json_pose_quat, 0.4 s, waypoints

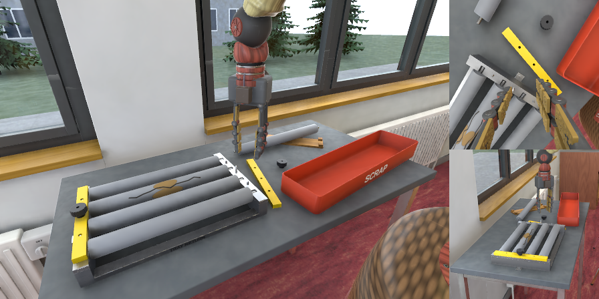R 524 -52 975, 1 0 -100, -92 -38 -1, 45. Camera 141 354 1254, 68 -57 -46, -66 -75 -3
{"arm": {"position": [0.524, -0.052, 0.975], "rotation": [0.001, -0.831, 0.556, -0.005], "gripper": 0.045}}

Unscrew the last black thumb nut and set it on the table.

{"arm": {"position": [0.547, 0.028, 0.975], "rotation": [0.001, -0.530, 0.848, -0.001]}}
